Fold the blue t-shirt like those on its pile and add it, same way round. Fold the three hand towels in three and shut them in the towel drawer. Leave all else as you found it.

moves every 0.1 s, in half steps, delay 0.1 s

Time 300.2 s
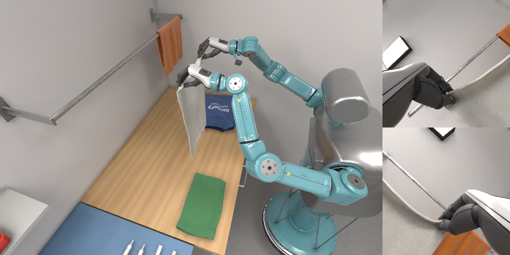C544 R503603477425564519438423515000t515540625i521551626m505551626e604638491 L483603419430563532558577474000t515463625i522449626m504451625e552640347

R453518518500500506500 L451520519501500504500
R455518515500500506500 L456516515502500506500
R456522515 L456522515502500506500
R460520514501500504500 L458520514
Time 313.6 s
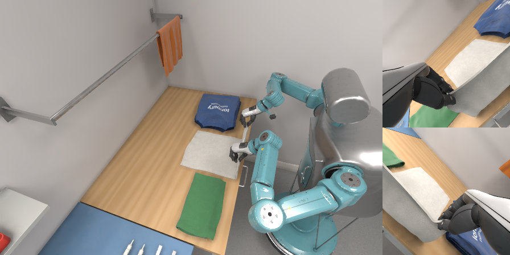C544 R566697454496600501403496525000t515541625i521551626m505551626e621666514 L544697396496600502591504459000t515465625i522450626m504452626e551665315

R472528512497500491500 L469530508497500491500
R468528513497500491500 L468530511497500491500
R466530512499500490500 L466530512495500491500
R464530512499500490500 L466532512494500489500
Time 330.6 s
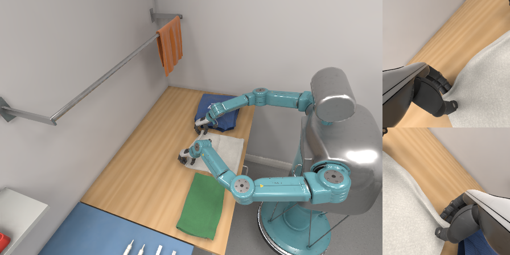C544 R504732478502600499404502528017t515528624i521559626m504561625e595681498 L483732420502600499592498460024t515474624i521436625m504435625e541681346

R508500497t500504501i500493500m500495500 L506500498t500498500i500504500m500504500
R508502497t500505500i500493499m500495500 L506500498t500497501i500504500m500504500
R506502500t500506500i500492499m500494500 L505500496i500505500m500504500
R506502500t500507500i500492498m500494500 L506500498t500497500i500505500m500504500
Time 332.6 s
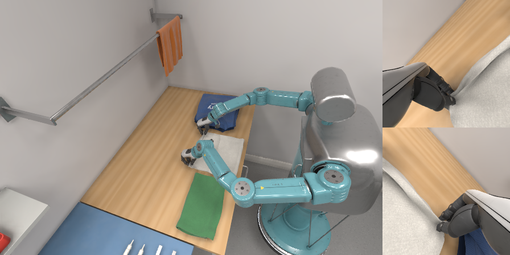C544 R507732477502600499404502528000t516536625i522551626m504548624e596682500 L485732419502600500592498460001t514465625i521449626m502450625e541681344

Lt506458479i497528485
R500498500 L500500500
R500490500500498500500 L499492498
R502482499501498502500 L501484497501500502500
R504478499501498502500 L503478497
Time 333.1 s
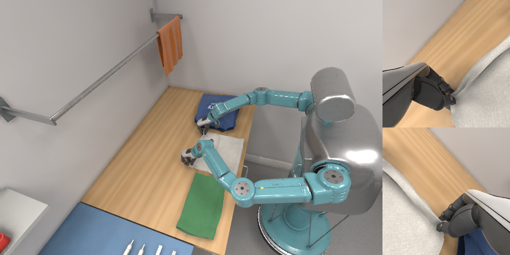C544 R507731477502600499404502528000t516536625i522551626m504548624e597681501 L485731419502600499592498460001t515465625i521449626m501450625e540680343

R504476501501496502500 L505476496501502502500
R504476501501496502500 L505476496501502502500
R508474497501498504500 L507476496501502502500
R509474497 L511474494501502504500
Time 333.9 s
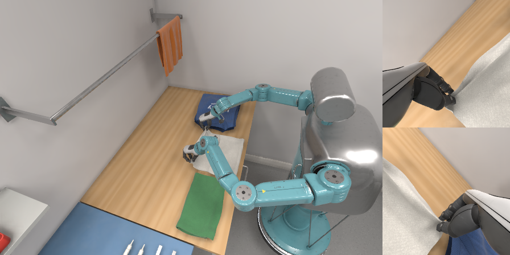C544 R511720475497600501403497524000t516536625i522551626m504548624e600677505 L489720416498600501591502459001t515465625i521449626m501450625e539676337

R527474491501500504500 L527476491501500504500
R528478490 L527476491501500504500
R528480490499500504500 L528478488501500504500
R530480490500500506500 L532480487501500504500
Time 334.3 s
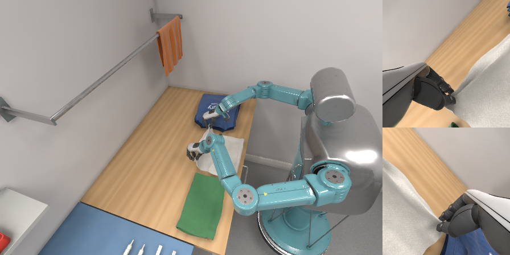C544 R516714473495600501403495525000t516536625i521551626m504548624e604675509 L495714415495600502591506459000t515465625i521448626m501450625e539675332

R534482488502500506500 L536482488504500505500
R538484487502500506500 L538484487504500505500
R540486486502500506500 L537486485502500506500
R540488486501500504500 L540488486502500506500
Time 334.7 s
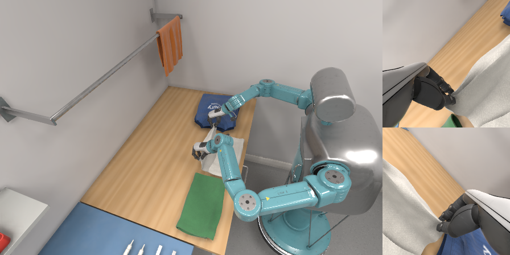C544 R523711471490599502404490525000t516536625i521551626m504548624e607675512 L501711412491600504591510459000t515464625i521448626m501450625e540675328

R540492486502500506500 L540492486502500506500
R540498486502500506500 L540498486502500506500e506498479
R540504486502500506500 L540504486502500506500e506500479
R540508486500500506500 L540508486503500508500
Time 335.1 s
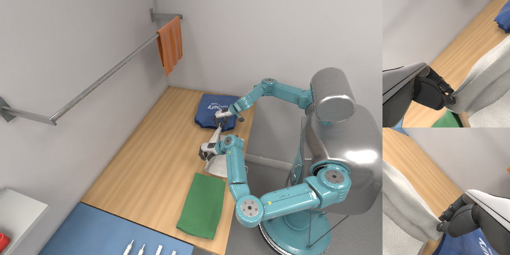C544 R532709468485599504404484525000t516536625i521551626m504548624e612676515 L511709409486599507590516459000t515464625i521448626m501450625e541675322

R540512486501500508500 L539512485503500508500
R540514486503500508500e518506509 L540514486504500505500
R538516487502500506500 L538516487504500505500
R534516488502500506500 L534516488503500508500
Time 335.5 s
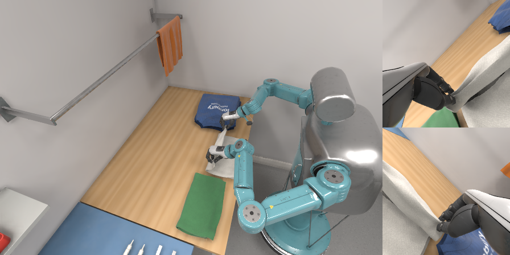C544 R540711465480598505405479524000t516536625i521551626m504548624e615677517 L518711406481598509589521460000t515464625i521448626m501449625e543677319

R532518489502500506500t505540479 L530518490502500506500
R528518490502500506500 L530520490502500506500
R528522490502500506500 L528520488502500506500
R527524491502500506500 L525524492501500504500
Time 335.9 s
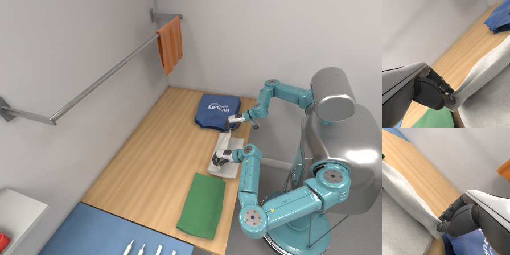C544 R547715463475596507407474524000t516536625i521551626m504548624e619682518 L526715404476596511588526460000t515464625i521448626m501449625e545682316

R523524492501500504500 L523524492501500504500
R521524493501500504500 L521524493502500506500e504514494
R519522494501500504500 L518524492502500506500e504512494
R517522494501500504500 L517522494501500504500
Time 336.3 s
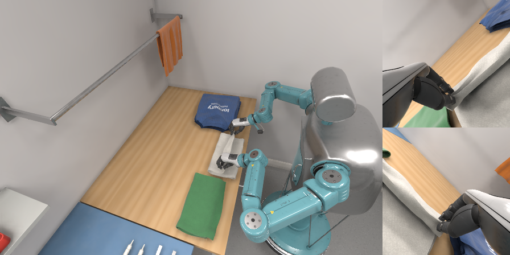C544 R552720461471595508408470524000t516536625i521551626m504548624e621686518 L530720402473595512587530460000t515464625i521448626m501449625e546685315

R515520495501500504500 L515520495501500504500
R513520495501500504500 L515518495501500504500
R513518495501498504500 L513518495503500503500
R511518496e507506502 L509518497501500504500
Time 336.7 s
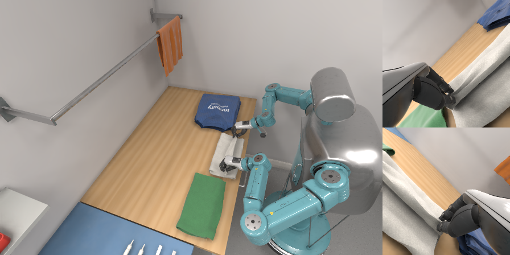C544 R555725460468594508409467524000t516537625i521551626m504548624e623689518 L534725401470594514586533461000t515464625i521448626m501449626e547689314

R508514497501500502500e504502501 L506514498
Re502502499
hold
hold
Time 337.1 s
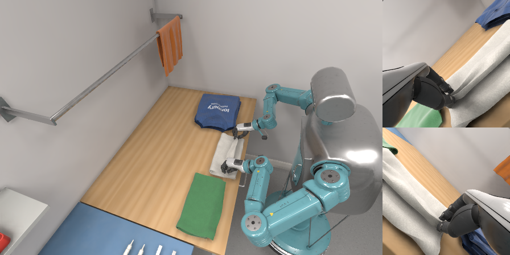C544 R556727459467594509409466523000t516537625i521551626m504548624e623689518 L535727401469594514585534461000t515464625i521448626m501449626e548690314

hold
Rt504535483i497477488m501494495 Lt504465483i497524488m503510494
R500500500499500496500t501510495i499501499m500511500 L499500498499500498500t502489495i499502498m502494499
R500500500498500494500t499480501i500525501m500527502 L499500498498500494500t500520500i500476500m501473501
R498498501498500494500t499468500i499532499m500535501 L500500500498500494500t500531500i500467499m501471500
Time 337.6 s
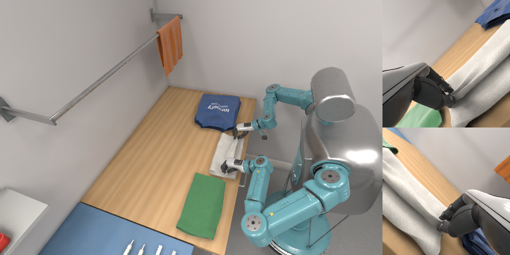C544 R556727459469595508408468523002t516538624i521555626m503554624e623689518 L535727400470595513586533461004t515464624i521445627m502445625e548689314

R498498501498500494500t500465500i499529498m501528500 L501498502498500494500t500534499i499468497m502475499
R500498500498500494500t500482499i500517498 L501496502498500494500t500518499i500483498m502485499
R500498500498500494500t500495499i500506499 L500498500497500492500t500505499i500495499
R500498500497500492500t500501500m500501500 L500498500497500492500t500499500i500500501
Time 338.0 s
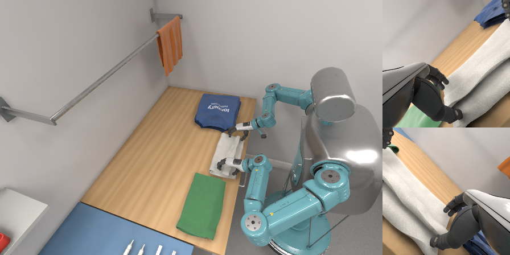C544 R556727459472596507407471524065t515506624i521585625m504586625e623688518 L535727401474596512587529460065t515495624i521413625m504417625e547688314

R500498500499500492500 L500496500496500493500m500499500
R500496500499500492500 L500496500496500493500
R500496500497500492500 L500496500497500492500
R500496500497500492500 L500496500497500492500
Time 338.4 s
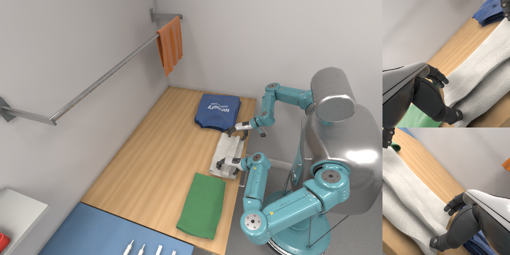C544 R557726459478597506406478524065t515507624i521587625m504587625e621687518 L535726400480598509589522460066t515494624i521413625m504413625e546687315

R502494499497500492500 L500494500496500493500
R502492499497500492500 L502494499496500493500
R502492499499500492500 L502492499497500492500
R502490499499500492500 L502490499497500492500
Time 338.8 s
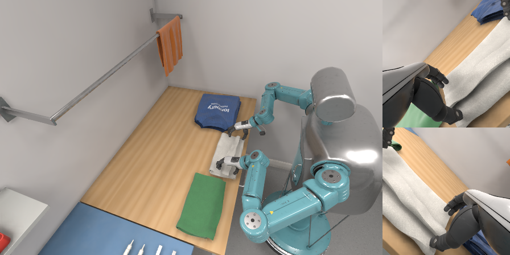C544 R557725459484599504404484524065t515507624i521587625m504587625e620685518 L536725400485599506590516459066t515494624i521413625m504413625e546685316

R500488500497500492500 L500488500497500492500
R500488500497500492500 L500488500497500492500
R500486500499500492500 L500486500497500492500
R498484501499500492500 L500484500496500493500
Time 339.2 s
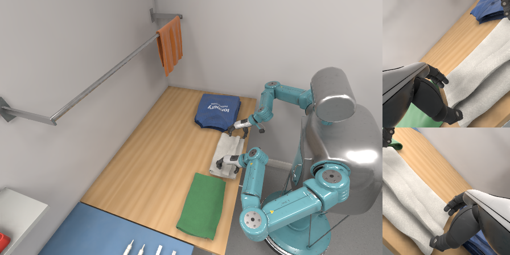C544 R558722459490599502404490525065t515507624i521587625m504587625e619683518 L536722400491599505591510459066t515494624i521413625m504413625e545683316

R498482501497500492500 L498482501496500495500e492480507
R500478500498500494500e492480501 L498478501498500494500
R498476501498500494500 L500476500498500494500
R498476501498500494500 L500474500498500494500
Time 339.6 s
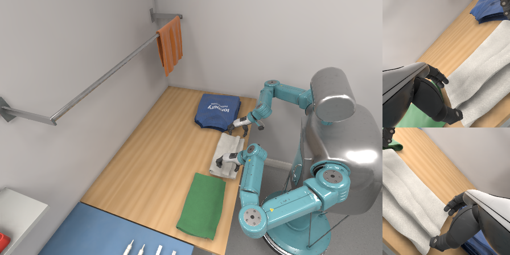C544 R558718459495600501403495525065t515507624i521587625m504587625e617679518 L536718400496600502591505459066t515494624i521413625m504413625e543679317

R498476501 L499476503498500494500
R498476501499500496500 L498476501
R500478500501500496500 L498478501497500497500
R500482500501500496500 L498482501
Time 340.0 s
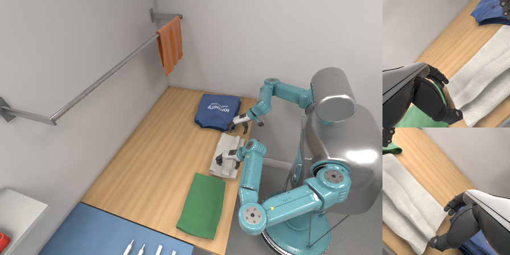C544 R557713459499600500403499525065t515507624i521587625m504587625e616676518 L536713400499600501591502459066t515494624i521413625m504413625e542676319

R498488501499500498500 L498490501499500498500
L500496500
R500500500
hold
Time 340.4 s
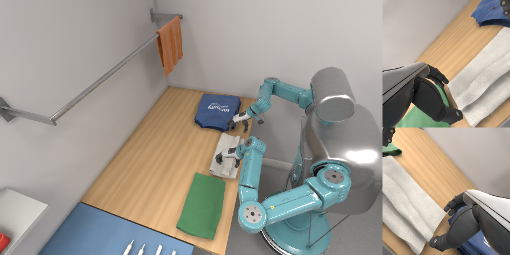C544 R557711459500600500403500525065t515507624i521587625m504587625e615676517 L536711400500600500591500459066t515494624i521413625m504413625e542676319

hold
hold
hold
R500502500
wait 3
R494502496t500505500i500494500m500495500 L496502508t500494500i500504500m500505500
R487506492500502500500 L490504514500498500500
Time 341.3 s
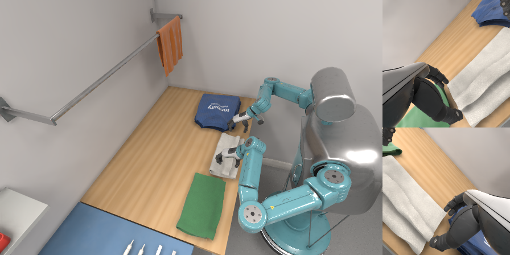C544 R557711459500600500403500525065t515507624i521587625m504587625e615676517 L536711400500600500591500459066t515494624i521413626m504413625e542676319

R480508490499502498500t500505500i500494500m500495500 L486508520t500494500i500504500m500505500
R478510491499502498500i500498500m500499500 L484510522499498498500t500499500i500501500m500501500
R477512489t500510499i500493500m500497500 L485512524499498498500t500493500i500505500m500502500
R477514487500504500500t500501500i500499500m500499500 L485514524t500499500i500502500
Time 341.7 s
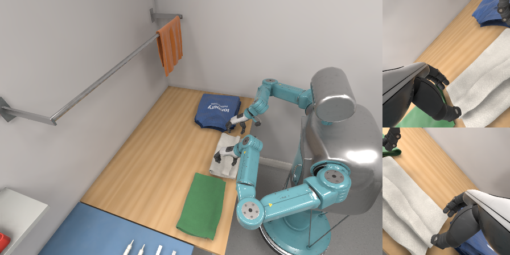C544 R553713457501600500403501526054t515512624i521580625m504582625e611677514 L533713405501600500592499460056t515488624i521417626m504418625e541677324

R477514487t500508500i500495500m500496500 L485516524500498500500t500496500i500503500m500502500
R477518489499504498500t500497500i500503500m500500501 L485516524499496498500t500502500i501500500m500501500
R480520490m500501500 L487518523499496498500
R482520491499502498500 L486522520500496500500
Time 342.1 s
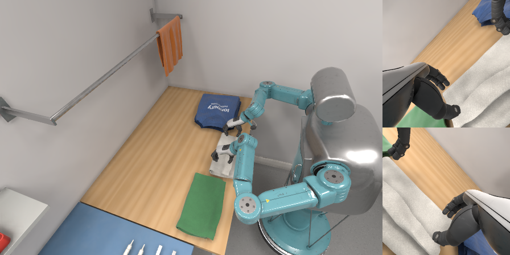C544 R548717454502600500404502529047t515517624i521578625m504579626e606679511 L530716410502600499592498462051t515485624i521420626m504420625e541679329

R485522493500504500500 L488522515500496500500
R490524495500504500500e493506492 L491522511i499500500
R494524496 L496524508499498498500
R495522498500502500500 L498524505
